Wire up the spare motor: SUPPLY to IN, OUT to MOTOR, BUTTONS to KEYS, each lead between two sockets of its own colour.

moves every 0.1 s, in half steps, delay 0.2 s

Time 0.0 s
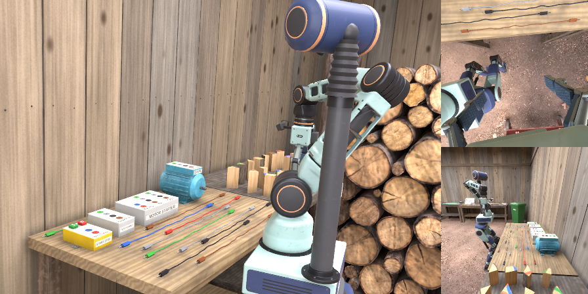C511 R573595613501600499534500594138e606509533

hold
R500496500
R500482500e500482500
R500466500e500464500
R500454500e500456500
R500446500e498456499
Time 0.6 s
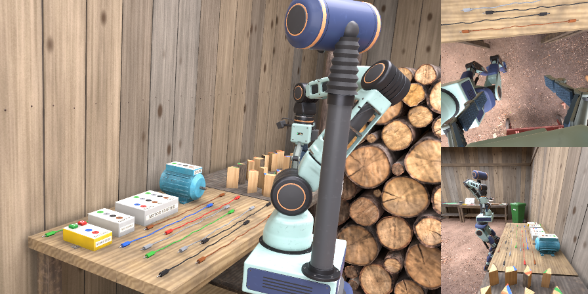C511 R573593613501600499534500594138e606508533

R500450500e498458499
R500460500e500458500
R500460500e500458500
R500460500e500458500
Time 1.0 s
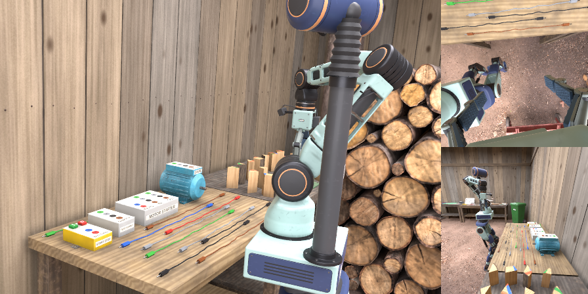C511 R573582613501600500534500594138e606498533

R500466500e502460501
R500480500e502466504
R500492500
hold
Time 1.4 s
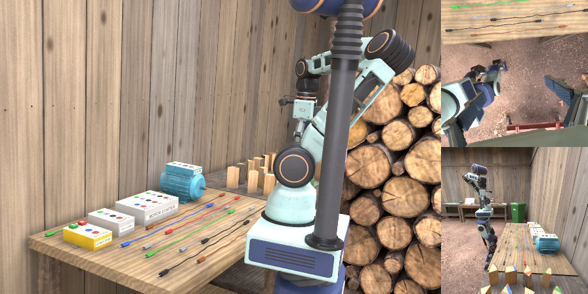C511 R573573613501600499534500594138e606489533

hold
hold
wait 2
B500497499
B501493498
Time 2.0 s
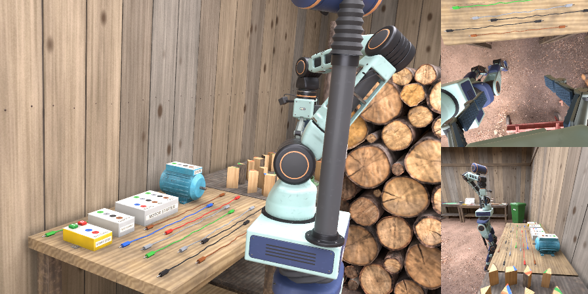C511 R573573613501600499534500594138e606487533

B501488497
B502485495
B502481494
B502478494
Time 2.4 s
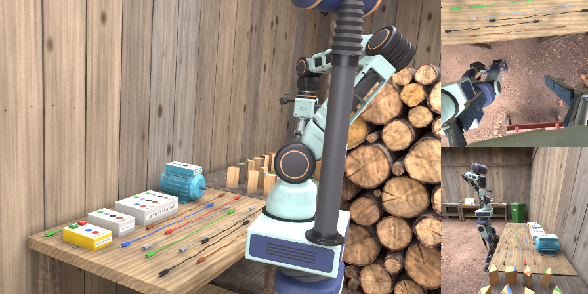C511 R574573616501600499535500594138e607487536

B503475493
B503472491
B503470490
B503468490
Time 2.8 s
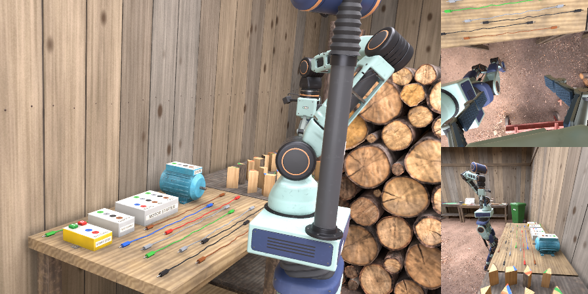C511 R577573623501600499536500593138e609487544

B504466490
B504464489
B504462489
B504462489
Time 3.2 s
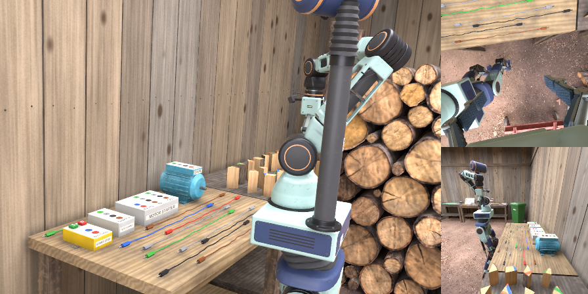C511 R584573637500600499539500592138e613487556

B504462489
B504462488
B504462488
B504463489
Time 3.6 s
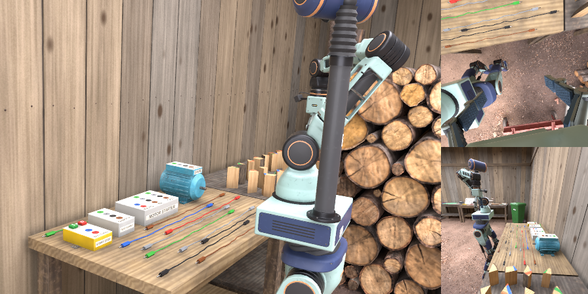C511 R592573653500600499543500590138e618487571

B504464489
B503466490
B503468491
B503471491
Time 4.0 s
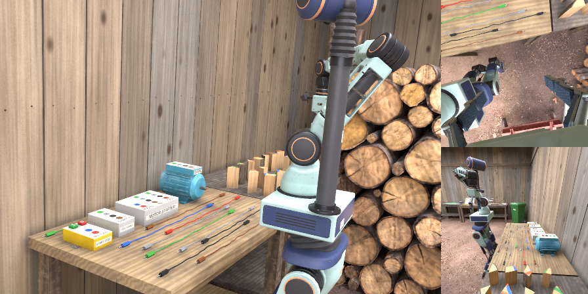C511 R599573666500600499545500589138e623487585

B503474491
B503476493
B502479494
B502483495
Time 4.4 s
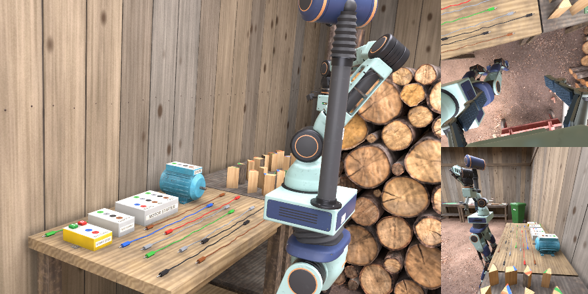C511 R607573679500600499548501588138e628487595

B501486496
B501490497
B501494498
hold
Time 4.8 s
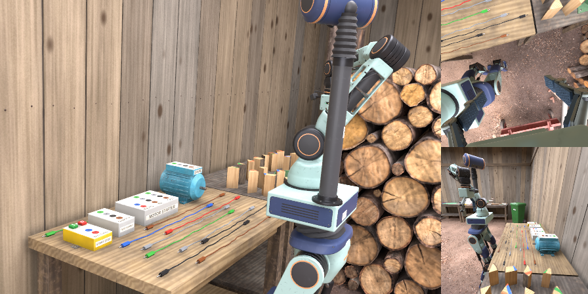C511 R612573686500600499550501587138e631487602

hold
hold
hold
hold
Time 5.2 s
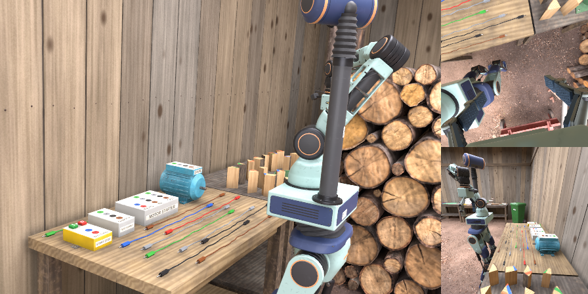C511 R612573688500600499550501587138e632487603

E510503
E535510
E568519
E594526
E604529
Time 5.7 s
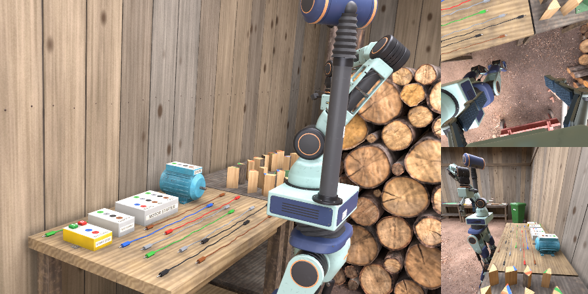C511 R612573688500600499550500587138e632487603

E593526
E563518
hold
hold
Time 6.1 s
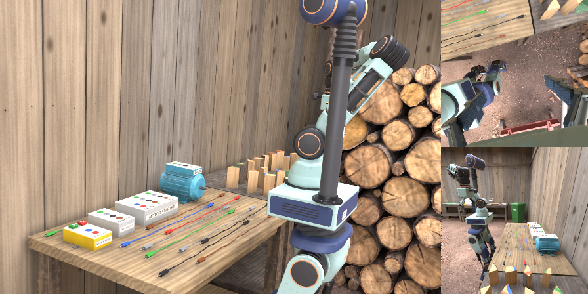C511 R612573688500600499550500587138e632487603

hold
hold
hold
hold
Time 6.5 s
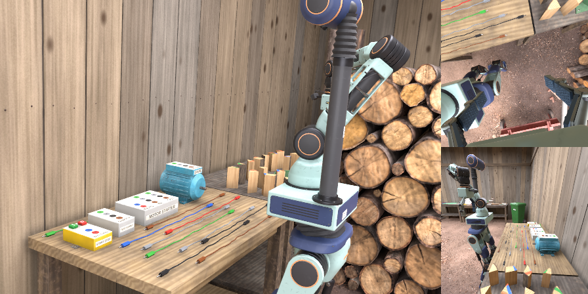C511 R612573688500600499550500587138e632487603

R469498495500500500460
R436496489499500498460
R408494484497500495460
R397492482495500493460
R393492480495500493460
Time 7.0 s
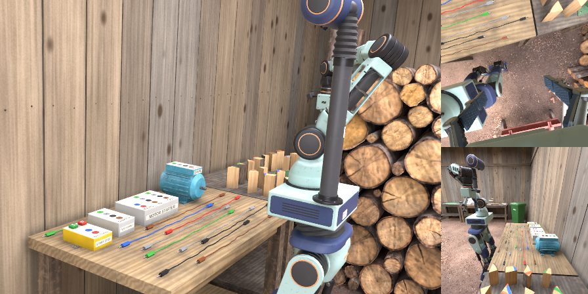C511 R606572686501600499550500587132e629486604

R390494480494500492460e447472535
R390494480494506492460
R391492481493512493460
R393492480493520493467
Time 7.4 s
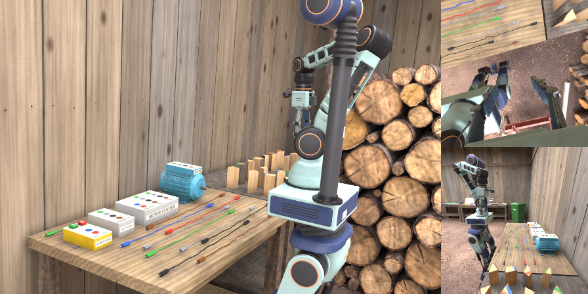C511 R586571683507600496550500586085e618479610

R390492480493526493500
R390492480491528494500
R391492481491530494500
R390492480491532494500
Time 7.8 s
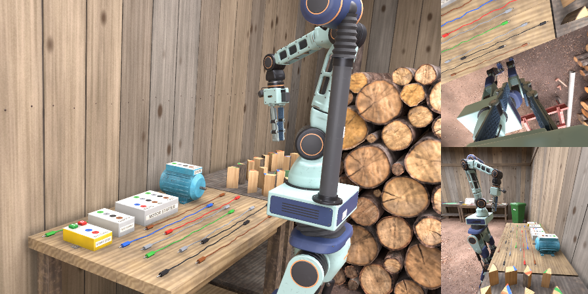C511 R560569678514598489562500578030e598473617

R390494480491530494500
R393494480489530495500
R393494480489532495500
R393498480489532495500
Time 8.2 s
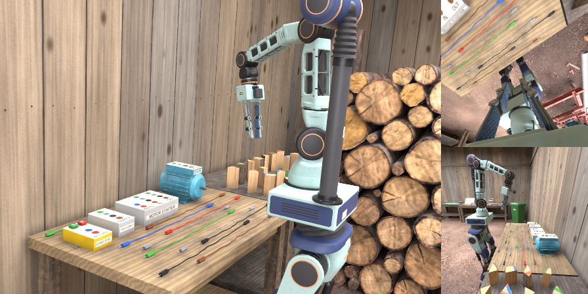C511 R539567674516597481577500564030e573472621

R393504480490532497500
R394512482489532498500e409532510
R397520482489530498500
R397532482489530498500
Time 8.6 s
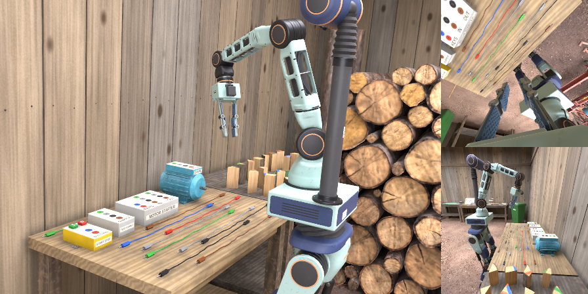C511 R515567670516594470590499545030e552476623

R400540483487532499500
R401544484488534501500
R401548484488532501500
R402548483488532501500
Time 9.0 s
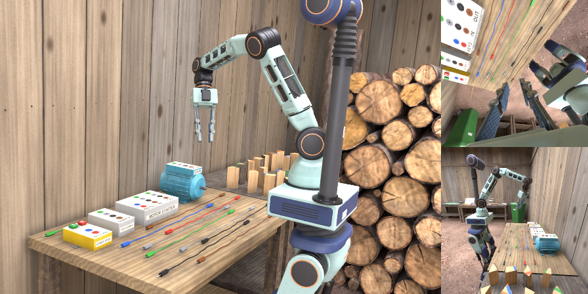C511 R490573665509590458598499520030e533486627

R402548483490532503500
R404548485488532504500
R402548483488534504500
R402548486489534505500e461548511
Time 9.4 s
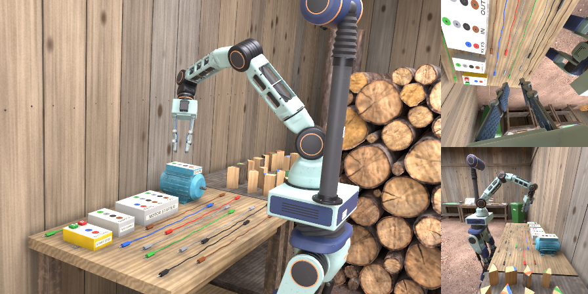C511 R468584661499587450600499497030e521496631

R402548486489532505500
R402548486489532505500
R400548487490534507500
R402546486490534507500
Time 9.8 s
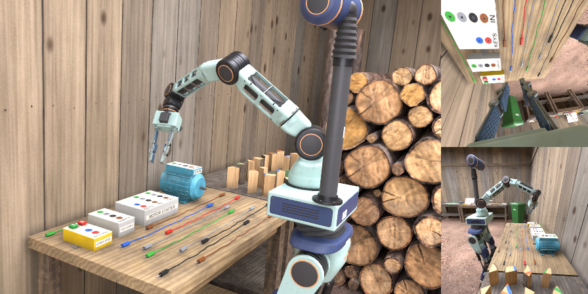C511 R447595657485581444596499473030e511508635

R402546486490532507500
R400548487491532509500
R400548487491532509500
R402546486493526507500
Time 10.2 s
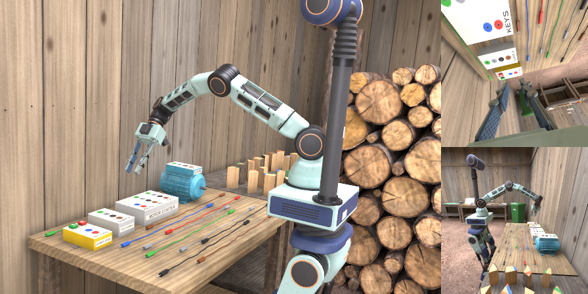C511 R428604654472577443589499454030e505519637

R406544488496520508500e472566502
R421536492499512506500e477566502
R443526496501506504500
R470512499
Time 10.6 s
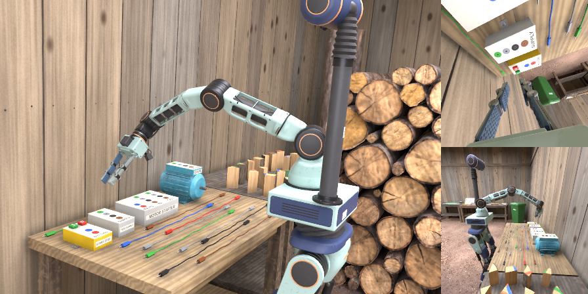C511 R405617650456571445577498436030e499532639

hold
hold
hold
hold
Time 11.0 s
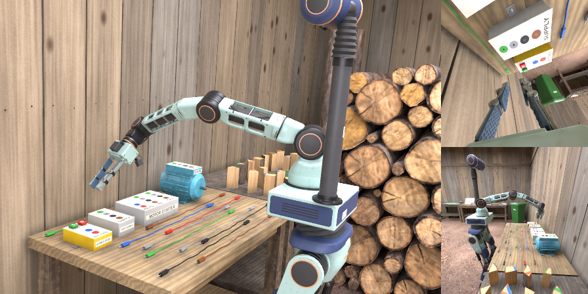C511 R397621649454571446576499435030e497541640

hold
B501502500
B502506500
B505512500
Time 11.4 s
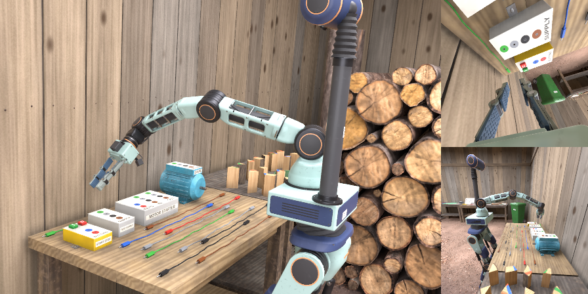C511 R397620649453570446576500435030e497540640

B508518500
B510523500
B511528500
B513532500
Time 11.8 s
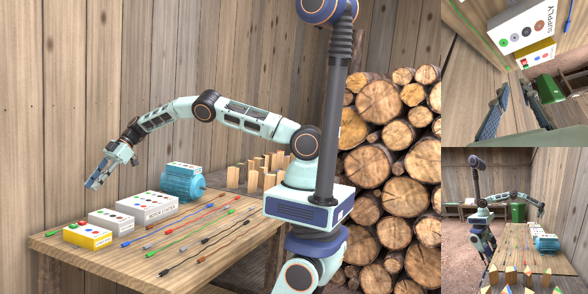C511 R392620645453570446576500434030e493540637

B514534501
B514535501
B514534500
B514533500
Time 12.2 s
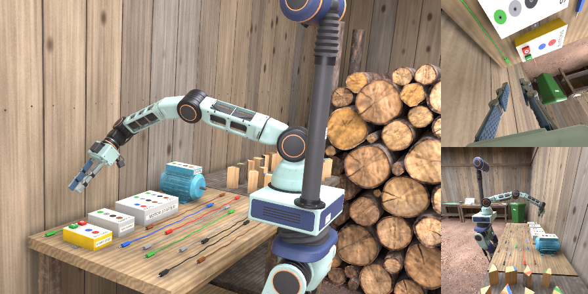C511 R380620636454571446576500435030e481540628

B513531500
B512528500
B510523500
B507518500
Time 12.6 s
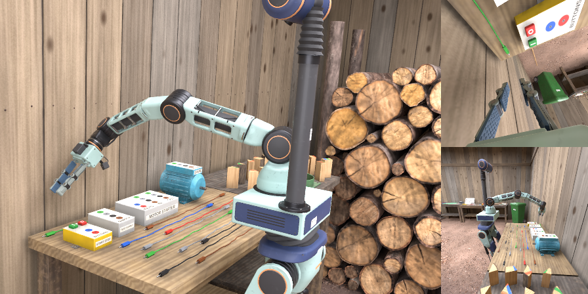C511 R367620626454571447576500435030e469540618

B504512500
B502506500
hold
hold
